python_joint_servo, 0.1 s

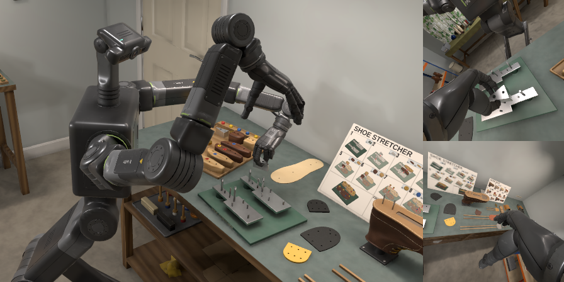R joints 129 48 -64 82 -94 115 -147, 423 -307 578, 0 0 -100, 100 0 0, 96, tips 15 -12 123, 21 106 124, 4 106 125, -13 107 122, -28 104 102. L joints 92 24 -98 46 128 -103 -117, 523 186 160, -1 0 -100, 79 62 -1, 16, tips 14 -30 124, 24 -62 125, 7 -59 125, -10 -42 56, -22 -42 51. Torso joints 302. Base. Camera 212 -1266 1022, 7 88 -47, 100 -5 6
right.servo_j([2.246, 0.837, -1.122, 1.435, -1.640, 2.012, -2.562])
right.gripper.move(0.096)
right.move_thumb(0.015, -0.012, 0.123)
right.move_index(0.021, 0.106, 0.124)
right.move_middle(0.004, 0.106, 0.125)
right.move_ring(-0.013, 0.107, 0.122)
right.move_little(-0.028, 0.104, 0.102)
left.servo_j([1.611, 0.412, -1.703, 0.807, 2.235, -1.802, -2.043])
left.gripper.move(0.016)
left.move_thumb(0.014, -0.030, 0.124)
left.move_index(0.024, -0.062, 0.125)
left.move_middle(0.007, -0.059, 0.125)
left.move_ring(-0.010, -0.042, 0.056)
left.move_little(-0.022, -0.042, 0.051)
torso.move(0.302)
base.move(0.000, 0.000, 0.000)

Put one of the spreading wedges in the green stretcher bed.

right.servo_j([2.247, 0.837, -1.121, 1.435, -1.639, 2.013, -2.561])
left.servo_j([1.589, 0.309, -1.717, 0.695, 2.197, -1.853, -2.172])
left.gripper.move(0.001)
left.move_thumb(0.017, -0.051, 0.117)
left.move_index(0.022, -0.050, 0.121)
left.move_middle(0.006, -0.050, 0.121)
left.move_ring(-0.011, -0.042, 0.056)
left.move_little(-0.022, -0.042, 0.050)
